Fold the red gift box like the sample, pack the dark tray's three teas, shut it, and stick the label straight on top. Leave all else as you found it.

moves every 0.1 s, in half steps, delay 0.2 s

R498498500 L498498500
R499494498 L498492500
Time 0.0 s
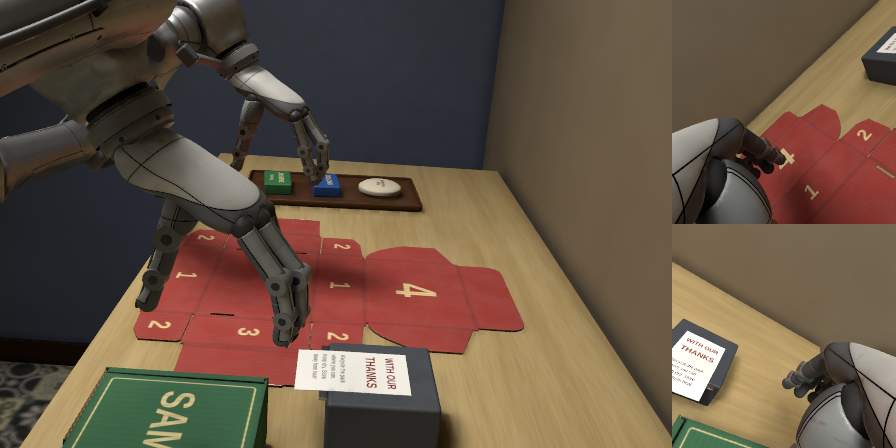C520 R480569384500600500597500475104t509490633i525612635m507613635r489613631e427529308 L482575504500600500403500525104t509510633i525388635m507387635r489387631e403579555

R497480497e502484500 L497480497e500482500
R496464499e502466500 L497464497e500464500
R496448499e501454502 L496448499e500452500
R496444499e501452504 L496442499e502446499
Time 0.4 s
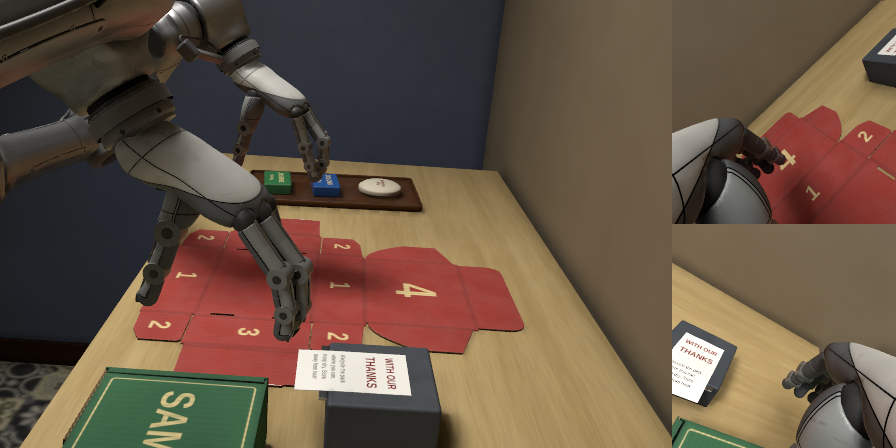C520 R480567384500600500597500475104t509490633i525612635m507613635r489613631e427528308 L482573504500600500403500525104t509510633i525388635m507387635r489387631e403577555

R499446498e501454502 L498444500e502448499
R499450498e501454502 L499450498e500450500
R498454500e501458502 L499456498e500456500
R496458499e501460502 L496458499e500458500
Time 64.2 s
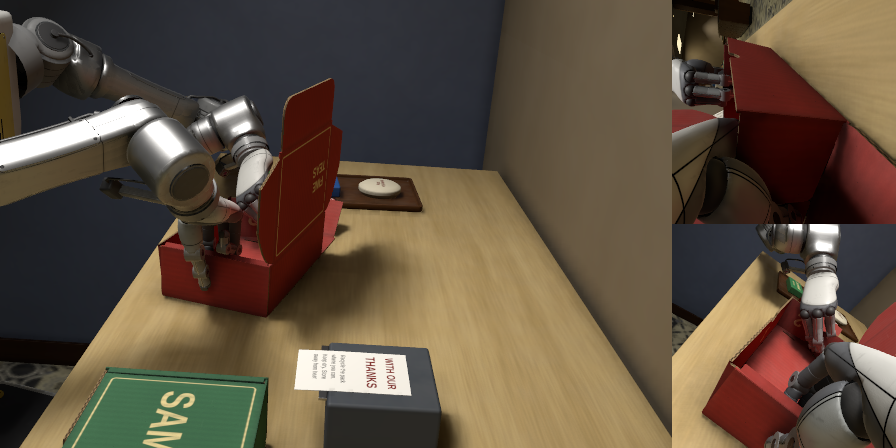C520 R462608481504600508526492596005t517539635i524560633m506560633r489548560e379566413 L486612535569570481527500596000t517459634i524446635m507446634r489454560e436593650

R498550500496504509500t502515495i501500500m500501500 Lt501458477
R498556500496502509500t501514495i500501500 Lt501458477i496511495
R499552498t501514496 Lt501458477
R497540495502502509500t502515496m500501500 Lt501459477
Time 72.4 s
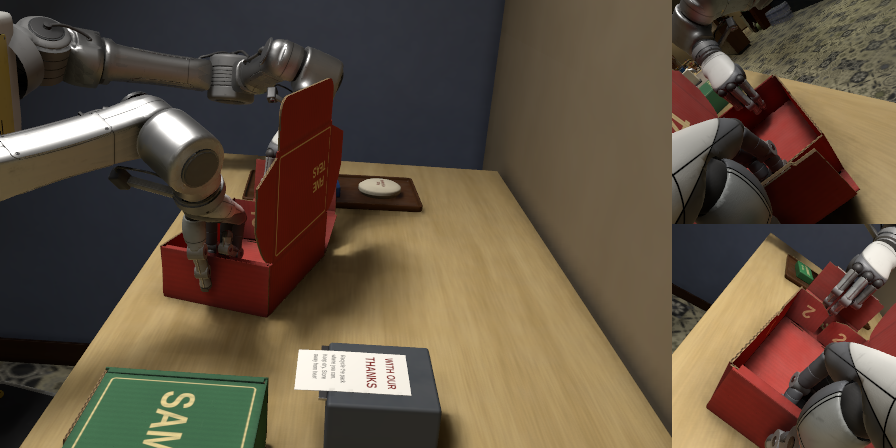C520 R462609481500600498527502596003t517541634i524560634m508560633r489547559e382563414 L483601550499600494531506595032t515473634i526425635m507426635r489456571e447568647

Rt503540479m500486492 L514498549466500512500t501496499
Rt503540479 L515476553470500511500t500498500i500501500
Rt503540479 L518448558475500508500t500501500
Rt503540479 L520432561477500509500t500502501i500503500m499503500e488486522
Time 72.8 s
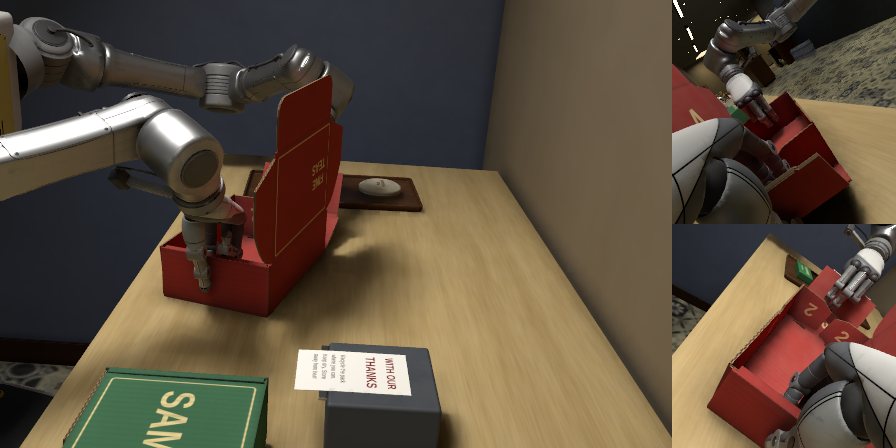C520 R462609481500600498528502596003t517541634i524561634m505560633r489547559e382563414 L485602557492595471530530591024t516465633i526425635m507425635r489456571e440575655

Rt503540479m503487493 L519438563475500510500t499503501i500504500m499504500e489490520
Rt502540479 L519476563475500508500t500500501i500504500m500504500
Rt502540479m501486493 L520528561480500507500i500504500m500504500
Rt502539479m498485492 L513550545486500505500t500501500i499500500m501500500
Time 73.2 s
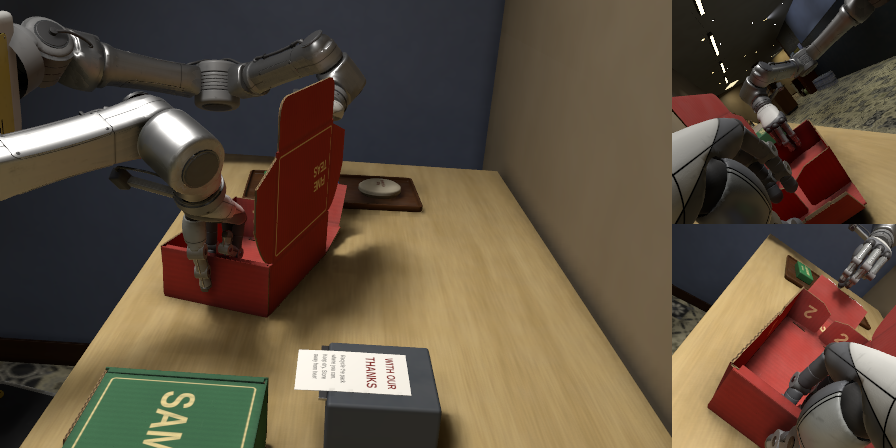C520 R462609481500600498527502596003t517541634i524561634m504560633r489547559e382563414 L489590569486588454527548583023t516467634i526428635m507428635r489456571e437574661

Rt502540479 L505534520t501491498i499505499m500505499r500500498
Rt502540479 Lt500500501i500501500m500501500r500501500
Rt502540479m503487493 Lt500497499i500502499m500502499r500501500
Rt501539478 Lt501486495i499507498m499507497r500500498
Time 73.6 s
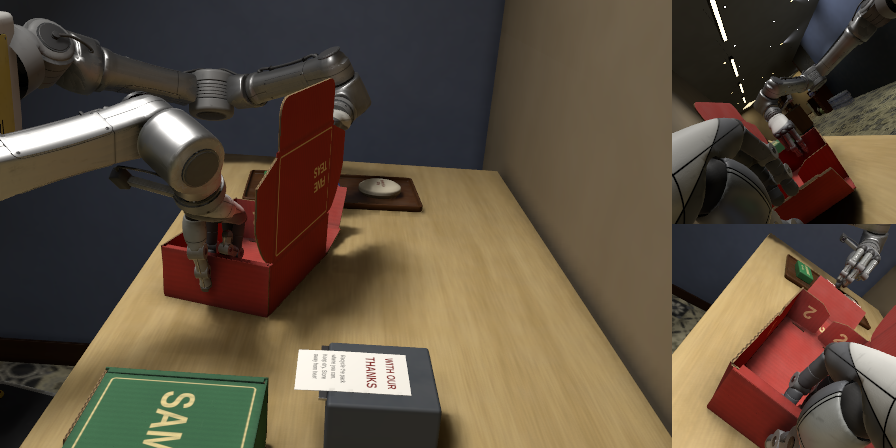C520 R462609481500600498528502596003t517541634i524561634m502560633r489547559e382563414 L492596579484582445525558578018t516465634i525431635m507431635r489456571e433580663

Rt501539479 Lt500499500i500499501m500499501r500499500
Rt501539479m501486492 Lt500494499i500502500m500502500r500499499
Rt501539479m501486492 L499496498t498510503i501497501m500497502r500500502
Rt501539479
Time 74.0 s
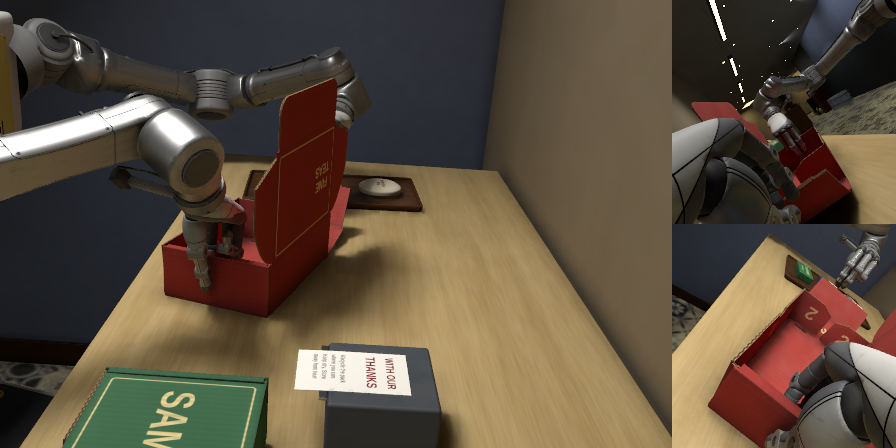C520 R462609481500600498528502596003t517541634i524561634m504560633r489547559e382563414 L492596578483582445526557578003t518456631i525436634m506436633r489457570e434580663

Rt500539479 Lm500498501
Rt500539479 L498498500
Rt500539479
Rt500539479 L499504496
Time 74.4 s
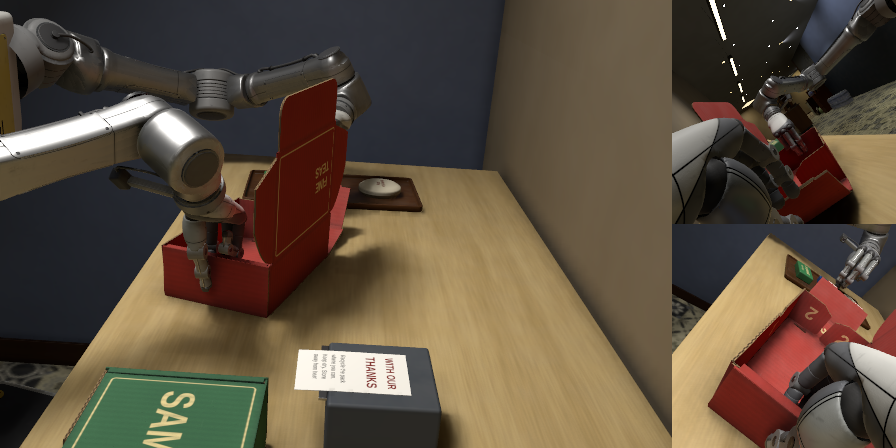C520 R462609481500600498528502596003t517541634i524561634m505560633r489547559e382563414 L492596578483582445526557578016t516466634i526434635m507433635r489457572e434580663

Rt500539479 L501532482500502502500
Rt500539479 L501562463501504502500
Rt500539479 L498572452501506502500
Rt499539479 L495560447m500499500e514530460
Rt499539479i498483492 L486534443500502500500e509518471
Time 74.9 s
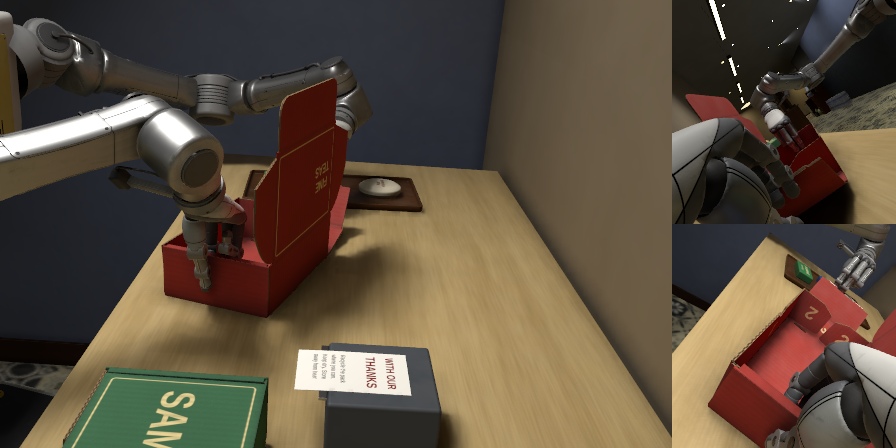C520 R462609481500600498528502596003t517541634i524561634m505560633r489547559e382563414 L492603575482582445526558578016t516466634i526433635m507434635r489457572e435583659

Rt499539479 L481504444t500502500i500498500m500497500
Rt499539479 L478474447t500503500i500497500m500496500
Rt499539479 L479456451t500502500
Rt499539479 L480452449t499504500i500496501m501491502
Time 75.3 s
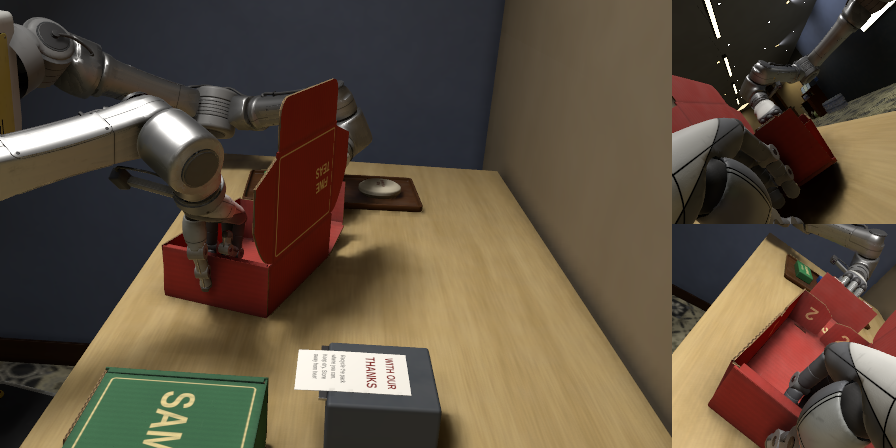C520 R462609481500600498528502596003t517541634i524561634m505560633r489547559e382563414 L490610564480582446527558577017t516466634i526433635m507434635r489457572e437588653

Rt499539479 L479456445500500500500t500502500i500498500
Rt498539479 L479460445493500502500t499504500i500496500m501490502
Rt498538479 L478466447484500504500t500501500i500499500m500494501e507510479
Rt498538479 L478480447482500506500t499504500i500496500m500492501e506518477
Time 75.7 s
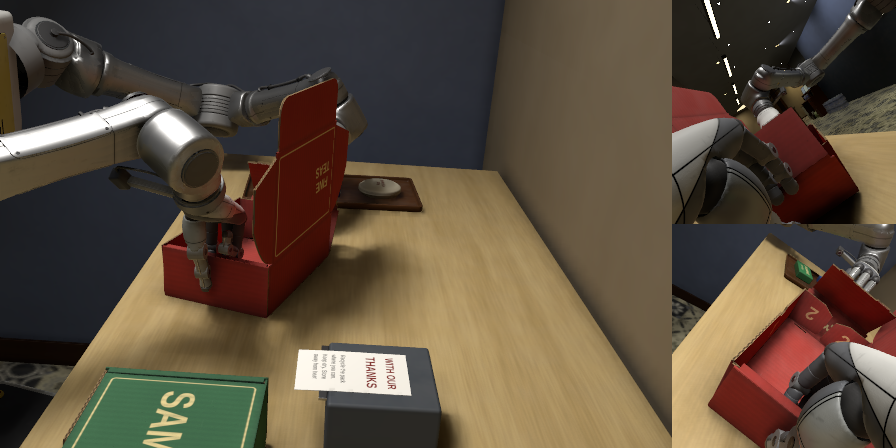C520 R462609481500600498528502596003t517541634i524561634m505560633r489547559e382563414 L487602553480582446527558577025t515470634i526429636m507429635r489457572e439586651

Rt498539480 L478494447486500505500t500501500i500499500m500495501
Rt498539479m500487493 L481502452498500501500t499504500i500496500m500491501
Rt498540479i498485493m500488494 L481506454507500498500t500501500i500494501m500488503
Rt506543477 L483508463520500493500t500502500i501487503m500482505
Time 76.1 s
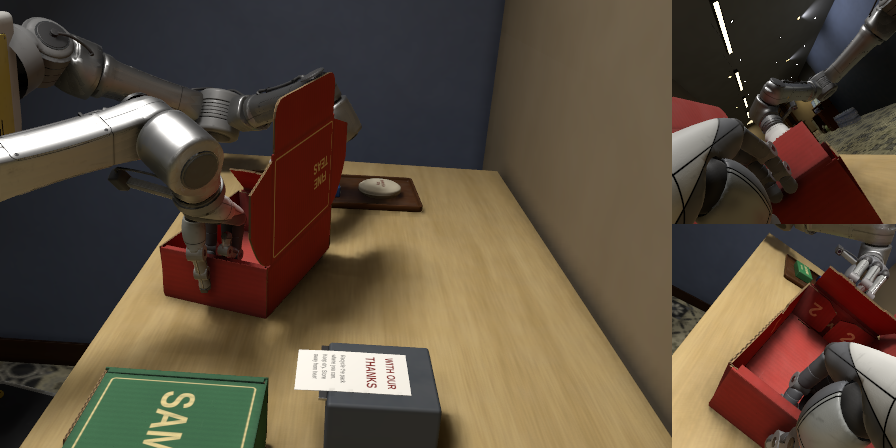C520 R462609480499600498528502596003t517540634i524560633m505559632r489547560e382563414 L483597543478575438525566571028t515473634i525430634m507429633r489457572e440589648

Rt506545476i499488494 L487512470532502488500i501483505m501480507
Rt506545476 L489514472538502487500i502478505m501476508
Rt506545476m501490494 L488518474538502487500t500499500i503476506m501476508
Rt506544477 L492524483539500485500i503470507m500502500
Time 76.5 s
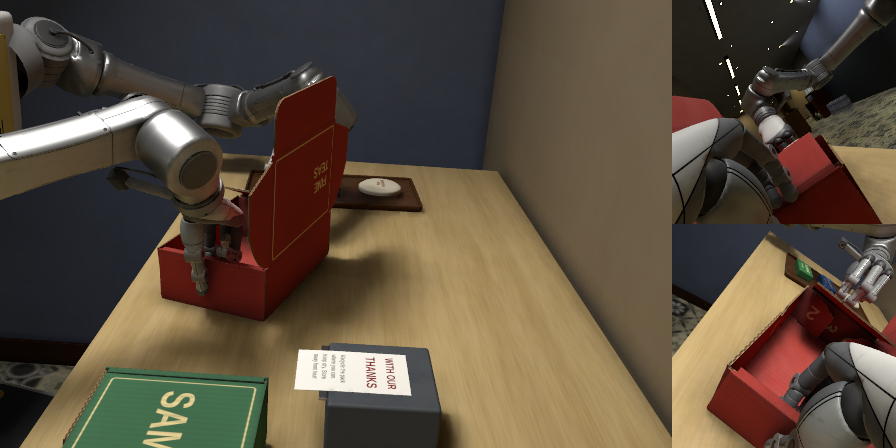C520 R462609479499600498528503596003t516537635i523557632m504556631r489547560e381563414 L482597539481583447527556578023t514475634i524439631m506434630r489457572e442584646

Rt506544477 L493528486539500485500t500497500i503477507m500505498e522454477
Rt506544477 L493532486540500488500i502484506m500509498
Rt506544477 L493536488538500487500t500497500i502487506m500507499
Rt506544477 L496542493534500488500m500506500
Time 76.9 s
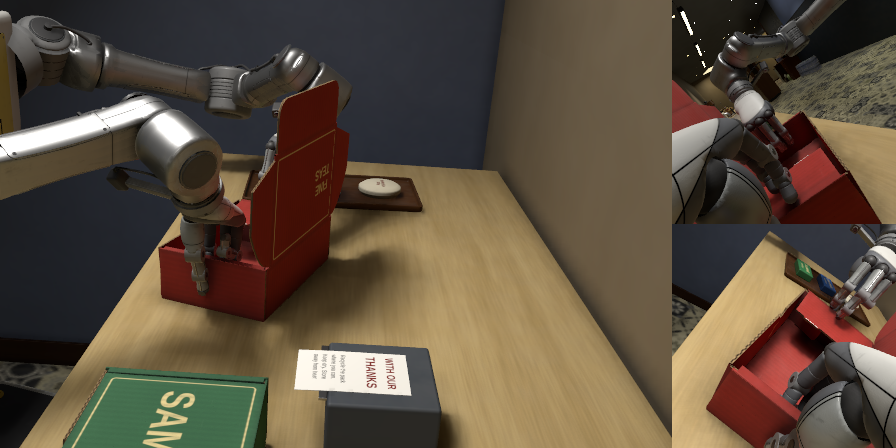C520 R462609479499600498528502596003t516538634i525558633m505557632r489547560e382563414 L481598537490595471532531590029t515474634i524440630m507417637r489457572e448573642

Rt506544477 L498550500527500490500t500497500i502486507m500505500
Rt506544477 L500564506m500504501
R501506511t506543477m500488493 L503576513506500500500t500497500i502484508
Rt506543477i497486494 L506588518m501504503
